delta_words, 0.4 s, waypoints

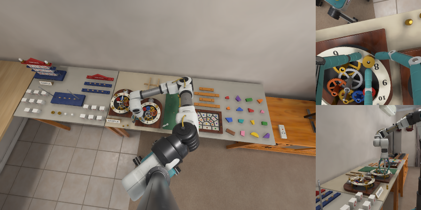R -155 1144 352, 0 100 0, -68 0 74, 32, tips 0 -23 200, 20 11 199, -20 11 200. Base. Head -39 67. Camera 1228, 0 92 39, 100 0 0

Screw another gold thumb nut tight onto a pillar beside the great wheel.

R left 1 near 1 cw 1 close 10t500506500i496498500m504497500 B500500500
